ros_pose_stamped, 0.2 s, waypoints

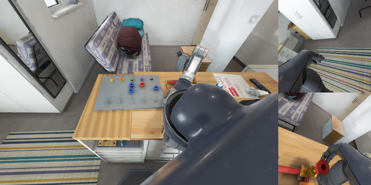R 310 -781 1054, 0 0 -100, 45 -89 0, 33, tips 15 22 124, 24 70 125, 6 70 125, -10 43 56, -22 42 51. L 422 329 1065, 0 0 -100, -100 0 0, 96, tips 15 12 123, 21 -106 124, 4 -106 125, -13 -107 122, -28 -104 102. Base. Head -45 48. Camera 88 -57 1550, 47 -47 -74, -71 -71 0
right_pose: {position: {x: 0.3104, y: -0.7810, z: 1.0545}, orientation: {x: -0.973, y: -0.232, z: -0.001, w: 0.001}}
right_gripper: {position: 0.0330}
right_thumb: {thumb_x: 0.0153, thumb_y: 0.0218, thumb_z: 0.1240}
right_index: {index_x: 0.0240, index_y: 0.0695, index_z: 0.1253}
right_middle: {middle_x: 0.0061, middle_y: 0.0699, middle_z: 0.1248}
right_ring: {ring_x: -0.0105, ring_y: 0.0428, ring_z: 0.0556}
right_little: {little_x: -0.0220, little_y: 0.0420, little_z: 0.0507}
left_pose: {position: {x: 0.4218, y: 0.3289, z: 1.0652}, orientation: {x: 0.707, y: -0.707, z: -0.001, w: 0.001}}
left_gripper: {position: 0.0960}
left_thumb: {thumb_x: 0.0150, thumb_y: 0.0120, thumb_z: 0.1231}
left_index: {index_x: 0.0211, index_y: -0.1057, index_z: 0.1242}
left_middle: {middle_x: 0.0040, middle_y: -0.1062, middle_z: 0.1253}
left_ring: {ring_x: -0.0125, ring_y: -0.1069, ring_z: 0.1215}
left_little: {little_x: -0.0282, little_y: -0.1044, little_z: 0.1022}
base: {forward: 0.0000, left: 0.0000, turn_left: 0.000}
head: {pan: -0.784, tilt: 0.837}

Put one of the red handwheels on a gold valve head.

right_pose: {position: {x: 0.3107, y: -0.7797, z: 1.0385}, orientation: {x: -0.973, y: -0.232, z: -0.001, w: 0.001}}
right_gripper: {position: 0.0181}
right_thumb: {thumb_x: 0.0171, thumb_y: 0.0387, thumb_z: 0.1200}
right_index: {index_x: 0.0228, index_y: 0.0605, index_z: 0.1233}
right_middle: {middle_x: 0.0060, middle_y: 0.0629, middle_z: 0.1227}
right_ring: {ring_x: -0.0102, ring_y: 0.0426, ring_z: 0.0557}
right_little: {little_x: -0.0216, little_y: 0.0419, little_z: 0.0507}
left_pose: {position: {x: 0.4218, y: 0.3290, z: 1.0652}, orientation: {x: 0.707, y: -0.707, z: -0.001, w: 0.001}}
base: {forward: 0.0000, left: 0.0002, turn_left: 0.000}
